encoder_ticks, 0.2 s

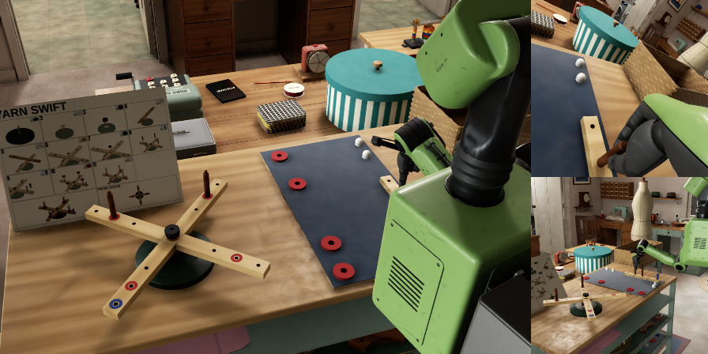R joints 16 30 101 -94 52, 521 -405 79, 0 0 -100, 57 -82 0, 2, tips 15 34 124, 16 57 126, 6 44 68, -10 40 59. Torso joints 768. Base. Camera -276 491 947, 68 -41 -60, -51 -86 1
2231,2387,3192,978,2645,2,15,34,124,16,57,126,6,44,68,-10,40,59,768,0,0,2048

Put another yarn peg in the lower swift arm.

2249,2392,3207,939,2650,0,17,49,120,19,44,121,6,44,65,-10,41,57,768,0,0,2048
